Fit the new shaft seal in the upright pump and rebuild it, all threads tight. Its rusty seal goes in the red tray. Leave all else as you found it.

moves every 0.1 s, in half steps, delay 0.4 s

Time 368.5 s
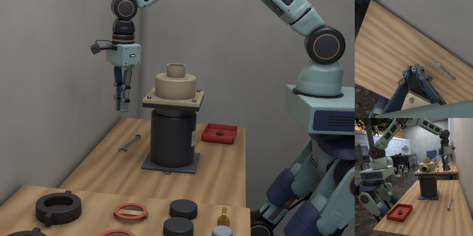C516 R466588586499600499434500575012e545482604

R527452549501462497500
R526452547500462500500
R532450546500462500500
R537452546502460499500
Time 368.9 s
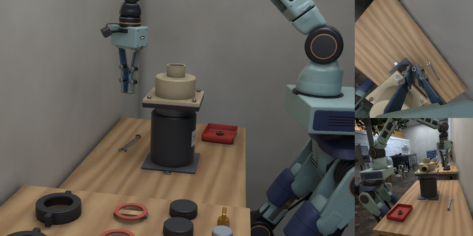C516 R470577598499600500415499553012e552476611

R538456547501460497500
R539462549499462498500
R538476547499462498500
R534492540500462500500
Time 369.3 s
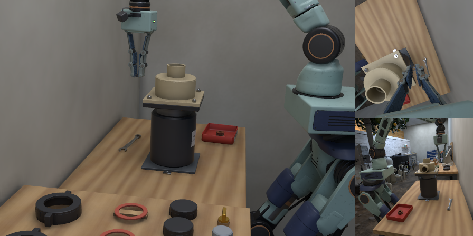C516 R476566608499600500404499527012e560470616

R526508531500462500500
R520522525502460499500e513502522
R515538517502462499500
R509548511500466500500
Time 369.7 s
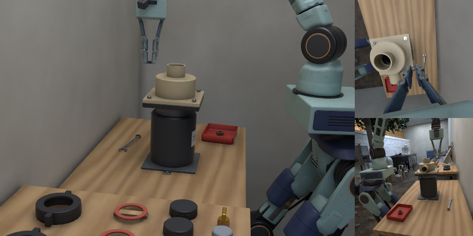C516 R485558618499600499400499497012e570465620

R506546506500472500500
R502536503500480500500
R501520502500490500500
R501506502500496500500
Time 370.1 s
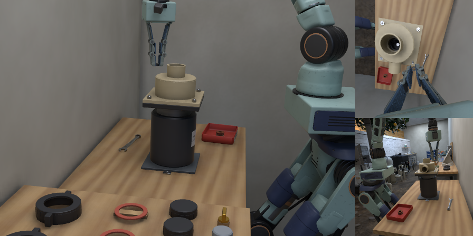C516 R489563624499600500405499469012e573465624

R500500500
hold
R499504498
R500520500
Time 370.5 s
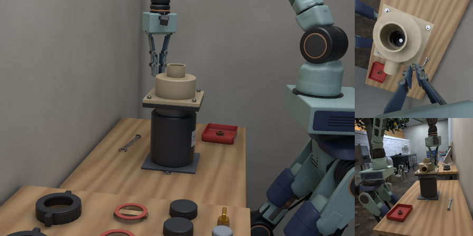C516 R490571625500600500411500454012e572467627

R498534501
R498532501
R498520501
R501514502
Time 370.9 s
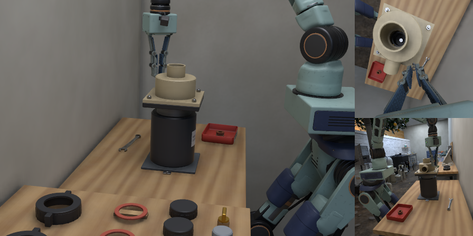C516 R490571625499600500411499454012e571467627

R500512500
R500510500
R502510499
R500512500
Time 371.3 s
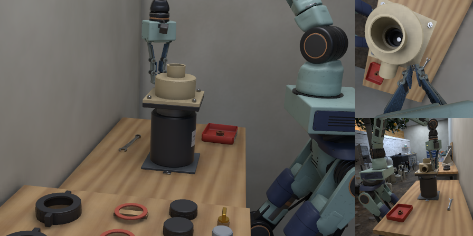C516 R490577625500600500411499454012e569469628

R499512498
hold
hold
R500506500500546500500
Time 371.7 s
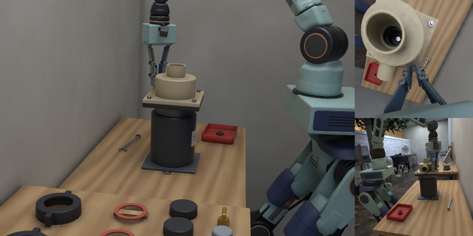C516 R490579625500600500411499454012e569470629

R500506500500594500500
R500506500500610500500
R500506500500610500500
R500506500500610500500
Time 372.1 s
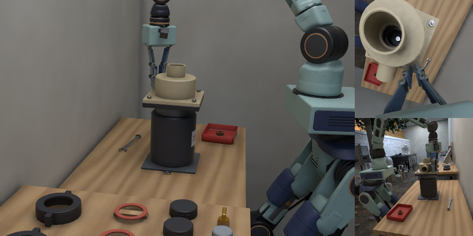C516 R490580625499600500411499454012e568470629

R500504500500612500500
R500504500500612500500
R500504500500610500500
R502504499500610500500
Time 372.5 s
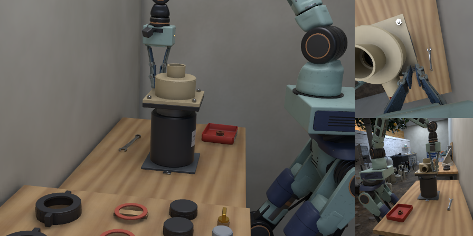C516 R490580625499600500404499527012e567468622

R502504499498614501500
R502504499498614501500
R502502499499614498500e494500483
R502502499499614498500
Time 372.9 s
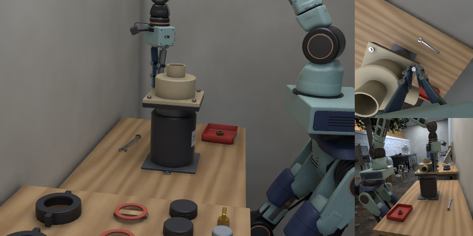C516 R490580625499600500454499589012e566466616

R502502499499612498500
R502502499500612500500
R501502497500612500500
R501502497500612500500
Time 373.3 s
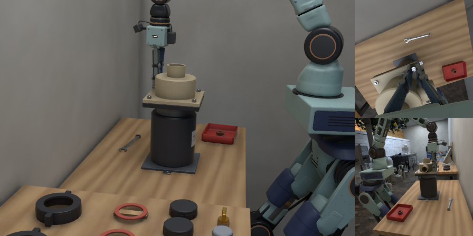C516 R490580625499600500535500594012e565466611

R501500497498612501500
R501500497498610501500
R501500497500610500500
R499500498500610500500
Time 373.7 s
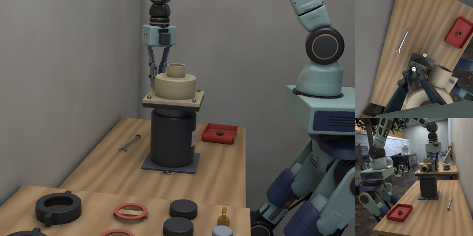C516 R490580625499600500593500537012e564466606

R499500498500602500510
R499500498500566500508
R499500498500522500500
hold
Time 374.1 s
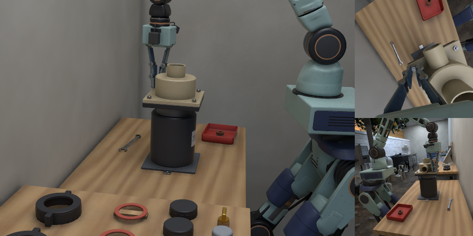C516 R490580625499600500590501455012e562466600

R501500502500492500500
R500500500500454500500
R500500500500414500500
R500498500500396500500
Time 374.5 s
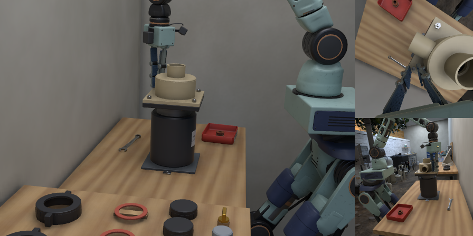C516 R490580625500600500558500418020e561466597

R500498500500394500500
R500500500500394500500
R500500500500394500500e507498531
R500500500500390500500
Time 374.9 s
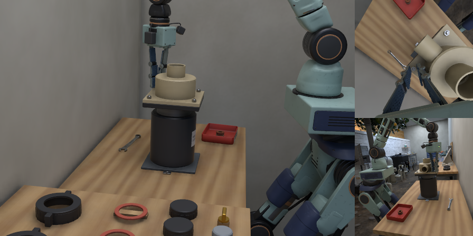C516 R490580625500600500581500441020e562466599

R501500502500394500500
R500500500500392500500
R500500500500394500500
R500500500500392500500
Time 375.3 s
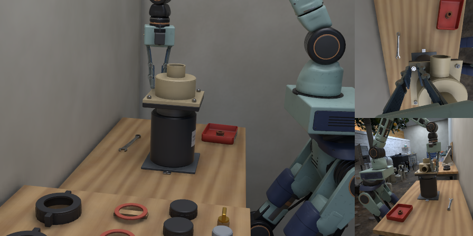C516 R490580625499600500598501518020e563466604

R500500500500394500500
R500500500500394500500
R500500500500394500500
R500500500502392499500
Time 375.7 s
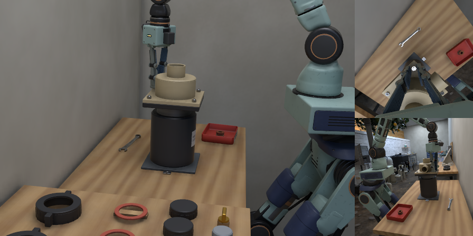C516 R490580625499600500555501584020e565465610

R500500500502394499500
R499500498500392500500
R500500500500392500500e504508535
R500500500500390500500
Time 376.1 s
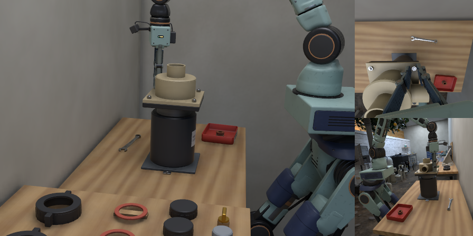C516 R490580625499600500478500598020e566466615

R500500500500392500500
R500500500500394500500
R500502500500394500500
R500500500500392500500
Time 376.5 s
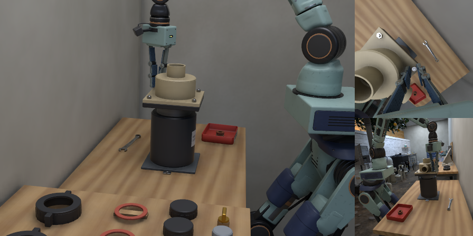C516 R490580625499600500415499552020e567467620

R500500500500394500500
R500500500500394500500
R500500500500400500500
R500500500500436500500
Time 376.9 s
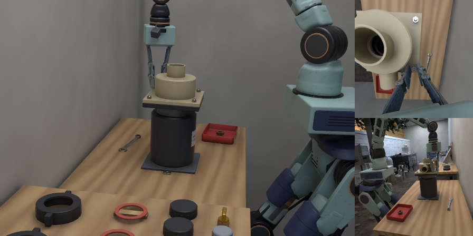C516 R490580625499600500403499474020e568469627

hold
hold
hold
R500500500500500500480
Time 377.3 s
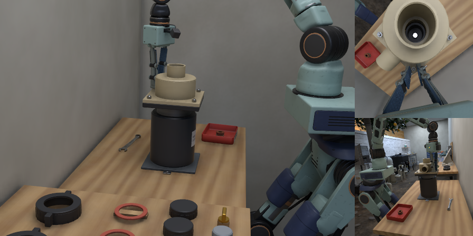C516 R490580625499600500449499414020e569472633

hold
hold
R499500498
hold
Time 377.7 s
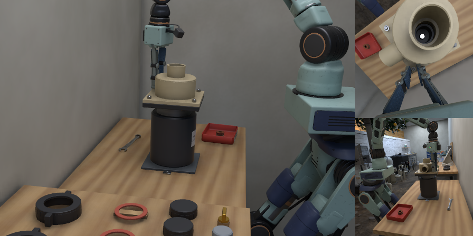C516 R490580625499600500458500409020e569472634

hold
R499500498500524500500
R499500498500568500500
R499500498500596500500
R499500498500606500500
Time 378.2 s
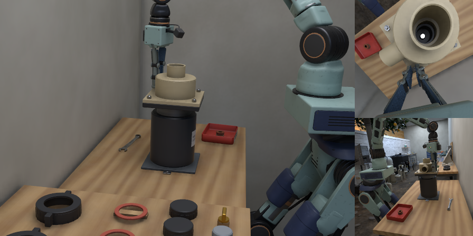C516 R490580625499600500458500409012e569472634

R499500498500608500500
R499500498500608500500
R500500500500608500500
R500500500500608500500
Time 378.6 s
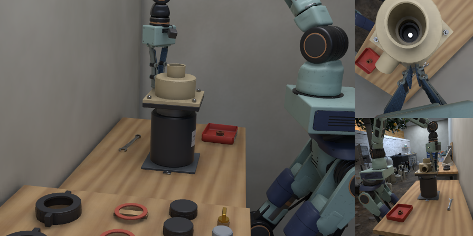C516 R490580625500600500425500434012e568470630

R500500500500608500500e497494479
R500500500500608500500
R500500500500608500500
R502500499500606500500
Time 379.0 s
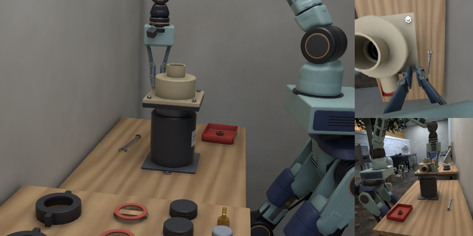C516 R490580625500600500400500508012e567468623

R502500499500608500500
R502500499500608500500
R502500499500606500500
R502500499500606500500
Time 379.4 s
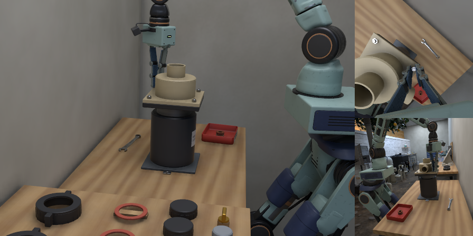C516 R490580625500600500437500578012e566467618

R502500499500608500500
R502500499500606500500
R502500499500608500500
R502500499500606500500
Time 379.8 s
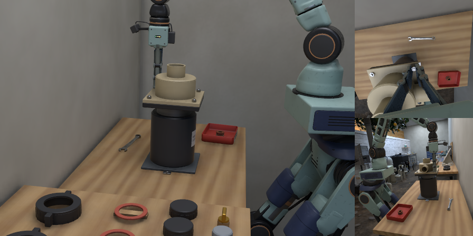C516 R490580625499600500513500599012e565466612

R501500497500606500500
R501500497500608500500e495502484
R501500497500606500500
R501500497500606500500
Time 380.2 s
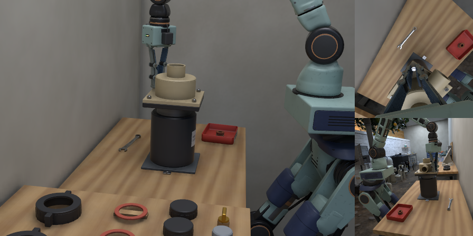C516 R490580625499600500581501559012e564465607

R499500498500608500500
R499500498498608501500
R499500498498582501510
R499500498500540500508
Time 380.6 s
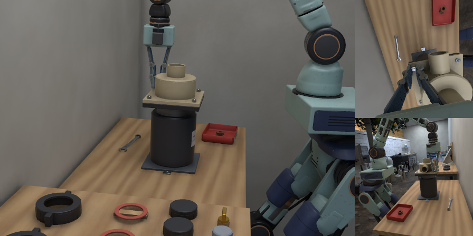C516 R490580625499600500599501483012e563466603

hold
hold
R501500502500476500500
R501500502500432500500
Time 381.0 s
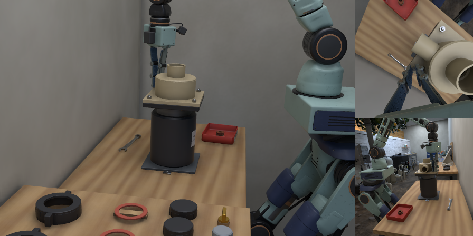C516 R490580625499600500562500421013e561466598

R500500500500404500500
R500500500500396500500
R500500500500390500500
R500500500500390500500
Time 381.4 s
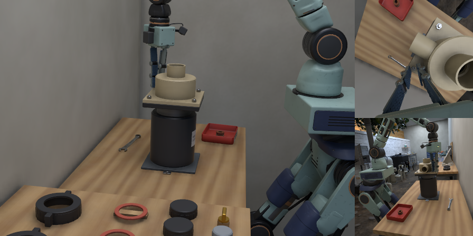C516 R490580625499600500563500422020e561466598

R500500500500394500500
R500500500500394500500
R500500500500392500500
R500500500500394500500
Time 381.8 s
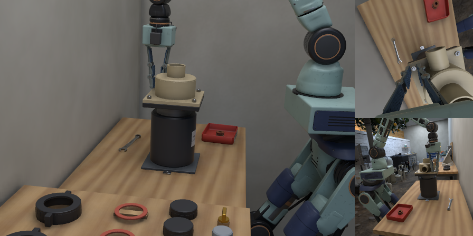C516 R490580625499600500599501488020e563466602

R500500500500392500500
R500500500500394500500
R500500500500394500500e506502529
R500500500500394500500
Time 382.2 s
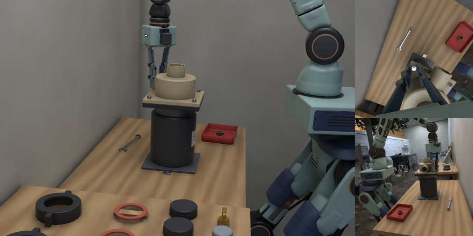C516 R490580625499600500578501563020e564466607

R501500502500390500500
R500500500500392500500
R500500500500394500500
R500500500500394500500
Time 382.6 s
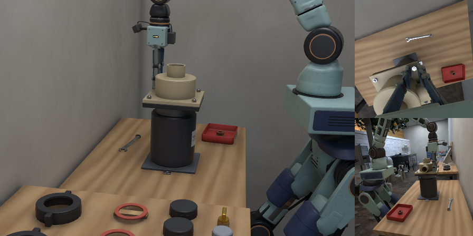C516 R490580625499600500509500600020e565466613

R500502500500392500500
R500500500500392500500
R500500500500394500500
R500500500500392500500e506510534
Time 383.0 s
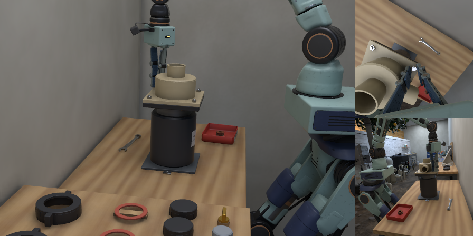C516 R490580625499600500434500575020e566467618

R500502500500396500500
R500500500501394502500
R499500498500392500500
R500500500500394500500
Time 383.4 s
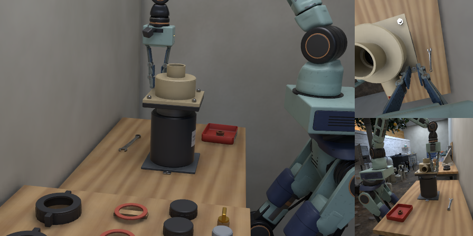C516 R490580625500600500400500503020e567468624

R500500500500418500500
R500500500500460500500
hold
hold
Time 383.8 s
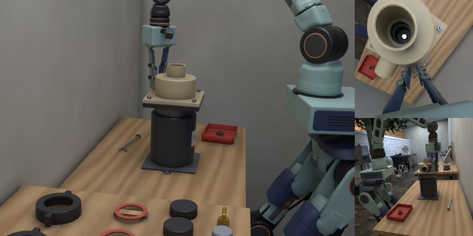C516 R490580625500600500428500430020e568471631

hold
R503500501
R501500502500500500480
R501500502
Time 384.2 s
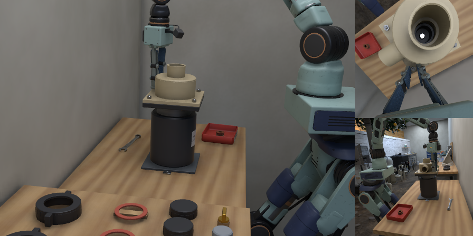C516 R490580625499600500459500409020e569472634

hold
hold
R500500500500508500500
R500500500500544500500
R500500500500582500500
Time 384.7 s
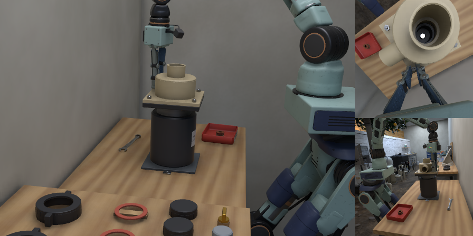C516 R490580625499600500458500409013e569472634

R500500500500600500500
R500500500500604500500
R500500500500604500500
R501500502500602500500e496492477
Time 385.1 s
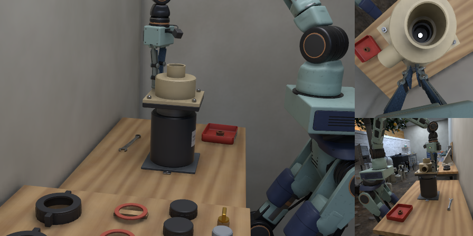C516 R490580625499600500446499416012e569471633

R501500502500604500500
R501500502500604500500
R501500502500602500500
R501500502499606498500
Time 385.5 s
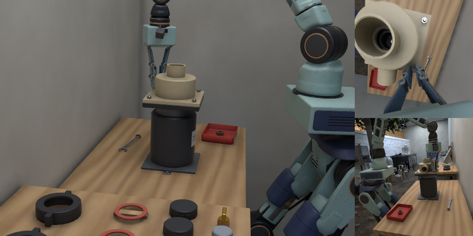C516 R490580625499600500403499477012e568469626

R501500502499604498500
R501500502502604499500
R501500502502604499500
R501500502500604500500
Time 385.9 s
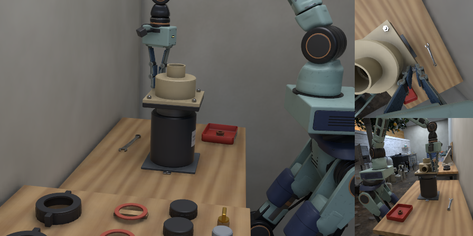C516 R490580625499600500415499552012e567467620

R501500502500604500500
R501500502500606500500
R501500502500604500500
R501500502500606500500e497500483
